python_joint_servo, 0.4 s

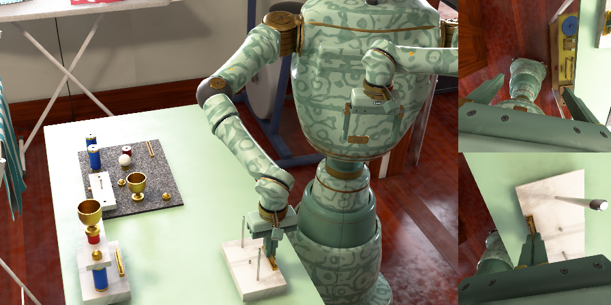R joints 86 36 -102 75 111 -84 44, 545 -252 57, 0 0 -100, 34 -94 0, 2. L joints 112 11 -91 108 139 -105 130, 349 -16 282, 0 0 -100, 0 -100 0, 110. Torso joints 373. Base. Camera 1662 -314 1139, -82 -3 -58, -5 100 1
right.servo_j([1.493, 0.635, -1.779, 1.307, 1.936, -1.466, 0.773])
right.gripper.move(0.002)
left.servo_j([1.946, 0.196, -1.594, 1.892, 2.421, -1.833, 2.264])
left.gripper.move(0.110)
torso.move(0.373)
base.move(0.000, 0.000, 0.000)

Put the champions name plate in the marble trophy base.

right.servo_j([1.492, 0.636, -1.779, 1.308, 1.935, -1.466, 0.774])
right.gripper.move(0.014)
